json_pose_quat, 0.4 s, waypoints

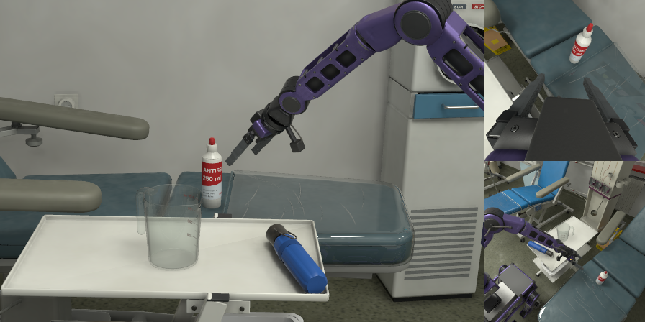R 541 -451 202, 37 -56 -74, -79 -61 7, 80. Camera 842 1350 825, -15 -93 -33, -99 16 2
{"arm": {"position": [0.541, -0.451, 0.202], "rotation": [0.188, 0.844, -0.398, 0.306], "gripper": 0.080}}

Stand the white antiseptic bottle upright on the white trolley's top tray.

{"arm": {"position": [0.573, -0.590, 0.142], "rotation": [0.225, 0.777, -0.464, 0.361]}}
